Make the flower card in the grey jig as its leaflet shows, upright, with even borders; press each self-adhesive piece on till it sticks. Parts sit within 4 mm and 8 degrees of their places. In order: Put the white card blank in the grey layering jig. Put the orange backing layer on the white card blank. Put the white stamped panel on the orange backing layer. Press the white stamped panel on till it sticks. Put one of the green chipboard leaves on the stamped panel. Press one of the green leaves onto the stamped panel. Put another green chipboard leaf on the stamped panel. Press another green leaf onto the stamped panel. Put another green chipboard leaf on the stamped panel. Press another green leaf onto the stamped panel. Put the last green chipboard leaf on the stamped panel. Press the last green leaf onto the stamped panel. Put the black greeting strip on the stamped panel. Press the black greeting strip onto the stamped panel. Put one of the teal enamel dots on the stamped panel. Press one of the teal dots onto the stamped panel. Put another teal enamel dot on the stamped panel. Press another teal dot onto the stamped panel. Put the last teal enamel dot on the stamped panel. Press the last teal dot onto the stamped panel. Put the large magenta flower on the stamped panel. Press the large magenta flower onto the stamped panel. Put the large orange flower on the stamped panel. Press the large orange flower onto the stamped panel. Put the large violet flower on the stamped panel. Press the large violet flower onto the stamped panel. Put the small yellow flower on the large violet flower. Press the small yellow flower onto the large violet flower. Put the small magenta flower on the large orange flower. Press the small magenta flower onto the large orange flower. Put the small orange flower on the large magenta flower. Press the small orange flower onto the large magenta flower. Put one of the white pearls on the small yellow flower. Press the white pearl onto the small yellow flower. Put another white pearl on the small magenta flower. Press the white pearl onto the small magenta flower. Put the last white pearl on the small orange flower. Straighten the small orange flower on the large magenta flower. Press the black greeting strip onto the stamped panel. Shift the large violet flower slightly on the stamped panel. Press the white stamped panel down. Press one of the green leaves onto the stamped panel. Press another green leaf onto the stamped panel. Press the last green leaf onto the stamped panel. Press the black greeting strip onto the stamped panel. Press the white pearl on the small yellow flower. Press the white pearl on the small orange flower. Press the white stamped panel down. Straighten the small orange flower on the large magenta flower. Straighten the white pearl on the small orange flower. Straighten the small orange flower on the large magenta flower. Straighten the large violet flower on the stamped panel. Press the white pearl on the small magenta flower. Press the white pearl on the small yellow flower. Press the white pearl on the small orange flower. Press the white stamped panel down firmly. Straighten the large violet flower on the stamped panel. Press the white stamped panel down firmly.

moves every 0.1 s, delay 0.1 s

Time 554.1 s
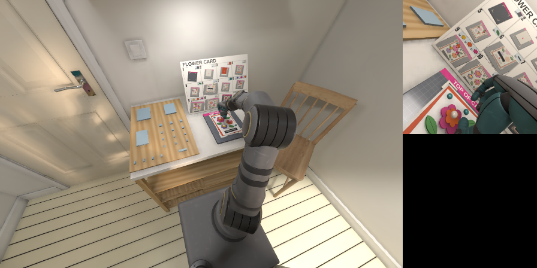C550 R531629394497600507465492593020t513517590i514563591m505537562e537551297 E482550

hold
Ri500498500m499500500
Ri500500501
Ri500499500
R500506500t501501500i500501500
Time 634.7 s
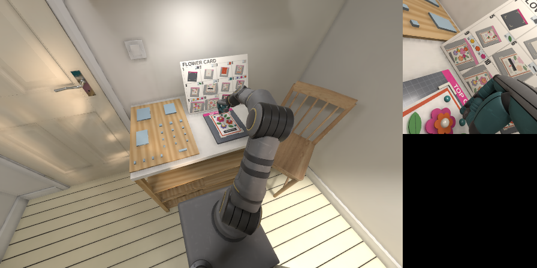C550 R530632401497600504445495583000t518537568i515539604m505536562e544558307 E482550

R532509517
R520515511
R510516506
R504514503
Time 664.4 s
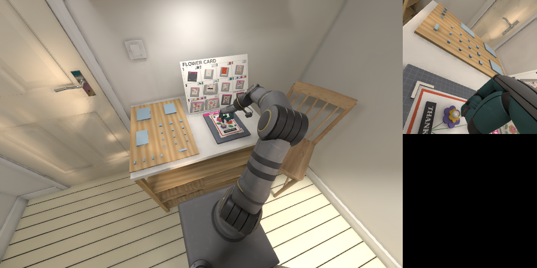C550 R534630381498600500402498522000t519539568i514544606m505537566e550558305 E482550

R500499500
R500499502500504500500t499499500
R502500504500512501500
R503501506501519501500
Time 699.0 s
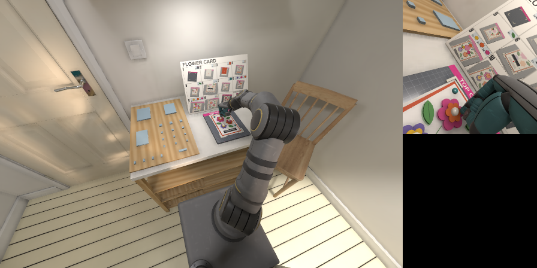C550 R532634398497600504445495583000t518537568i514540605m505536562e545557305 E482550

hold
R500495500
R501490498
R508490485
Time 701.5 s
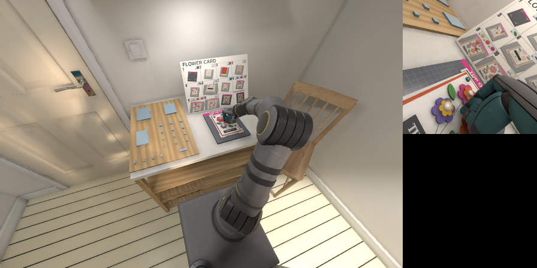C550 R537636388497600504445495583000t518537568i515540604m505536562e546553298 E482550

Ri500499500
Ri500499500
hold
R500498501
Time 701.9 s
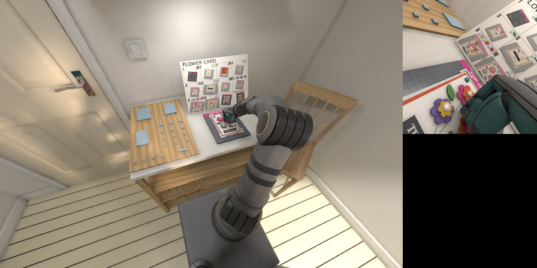C550 R537636388497600504445495583000t518537568i514540605m505536562e546553298 E482550

R500488501
R500476500
R501467500
R504462499
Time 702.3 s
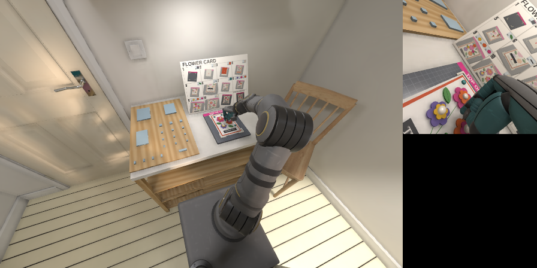C550 R537632388497600504445495583000t518537568i514540605m505536562e545552297 E482550

R511458496
R519455493
R525453491
R529452490
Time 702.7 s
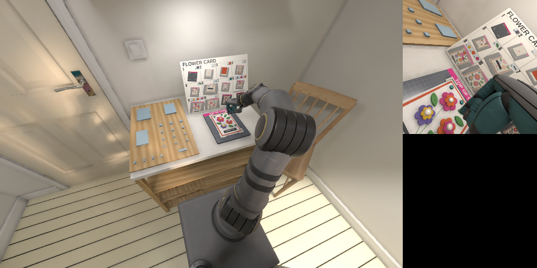C550 R540620387497600504445495583000t518537568i514540605m505536562e543550293 E482550

R531453489
R530455489
R522468492
R512481496
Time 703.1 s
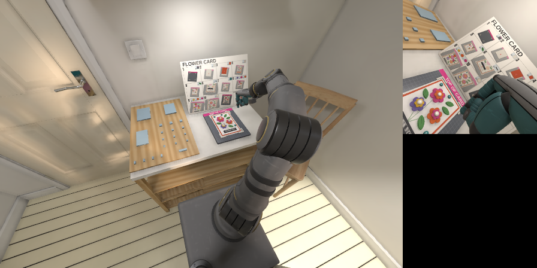C550 R550604384497600504445495583000t518537568i514540605m505536562e542549289 E482550

hold
hold
hold
hold
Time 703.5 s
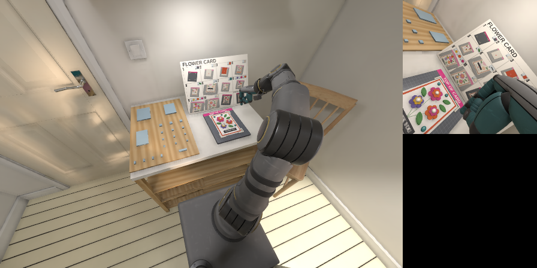C550 R552601383497600504445495583000t518537568i514540605m505536562e542548288 E482550

hold
hold
hold
hold
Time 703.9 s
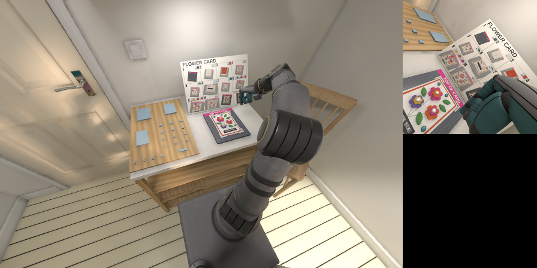C550 R552601383497600504445495583000t518537568i514540605m505536562e542548288 E482550

hold
hold
hold
hold
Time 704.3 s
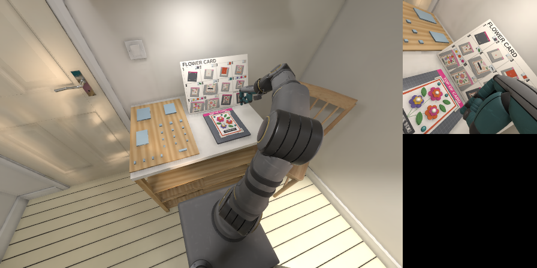C550 R552601383497600504445495583000t518537568i514540605m505536562e542548288 E482550

done
